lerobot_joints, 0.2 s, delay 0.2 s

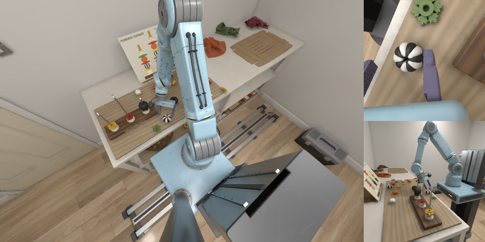R joints 20 37 15 131 10 46 12, 370 31 86, -34 42 -84, 77 64 1, 69. Torso joints 555. Camera -8 147 702, 37 -27 -89, -58 -81 0
{"j1.pos": 19.8, "j2.pos": 36.6, "j3.pos": 15.1, "j4.pos": 131.0, "j5.pos": 10.0, "j6.pos": 45.9, "j7.pos": 12.4, "grip.pos": 96, "t1.pos": 554.7}

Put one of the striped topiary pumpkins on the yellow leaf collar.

{"j1.pos": 19.6, "j2.pos": 39.2, "j3.pos": 14.8, "j4.pos": 130.8, "j5.pos": 10.9, "j6.pos": 43.3, "j7.pos": 12.3, "grip.pos": 96, "t1.pos": 554.6}
